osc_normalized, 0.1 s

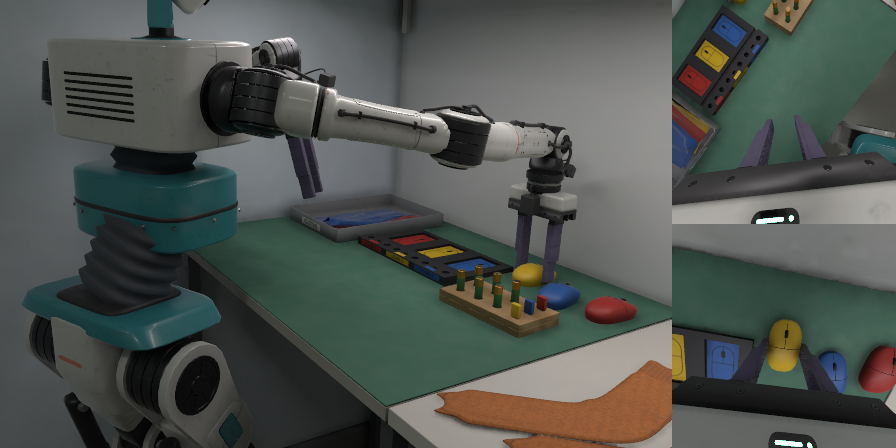R 533 -535 21, 0 0 -100, -39 -92 0, 57. L 286 -164 177, 8 -25 -97, -94 -34 1, 39. Base. Camera -759 -920 474, 80 53 -27, 56 -83 2

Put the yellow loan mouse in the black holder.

[0.001, 0.000, 0.015, 0.000, 0.000, 0.000, 0.17, 0.000, 0.000, 0.000, 0.000, 0.000, 0.000, 0.39, 0.000, 0.000, 0.000]
